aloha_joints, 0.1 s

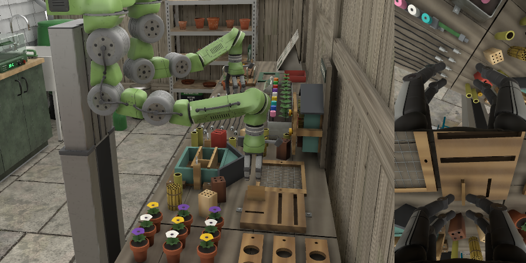R joints -5 -8 73 35 136 125 -128, 529 -154 111, -1 0 -100, 0 -100 0, 20, tips 19 -18 147, 18 18 146, -18 18 147, -18 -18 146. L joints 41 -15 92 35 122 146 -162, 401 479 211, 0 0 -100, 47 -88 0, 56, tips 18 36 147, 18 -36 146, -18 -36 146, -18 36 146. Torso joints 813. Base. Camera 609 -1493 771, -18 92 -35, 98 18 -3
[0.723, -0.265, 1.603, 0.614, 2.121, 2.549, -2.829, 0.44, 0.018, 0.036, 0.147, 0.018, -0.036, 0.146, -0.018, -0.036, 0.146, -0.018, 0.036, 0.146, -0.094, -0.140, 1.283, 0.605, 2.376, 2.185, -2.240, 0.16, 0.019, -0.018, 0.147, 0.018, 0.018, 0.146, -0.018, 0.018, 0.147, -0.018, -0.018, 0.146, 0.813, 0.000, 0.000, 0.000]

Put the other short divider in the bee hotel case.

[0.725, -0.268, 1.606, 0.615, 2.120, 2.550, -2.832, 0.44, 0.018, 0.036, 0.147, 0.018, -0.036, 0.147, -0.018, -0.036, 0.147, -0.018, 0.036, 0.147, -0.077, -0.097, 1.242, 0.590, 2.390, 2.152, -2.239, 0.16, 0.019, -0.018, 0.147, 0.018, 0.018, 0.147, -0.018, 0.018, 0.147, -0.018, -0.017, 0.146, 0.813, 0.000, 0.000, 0.000]
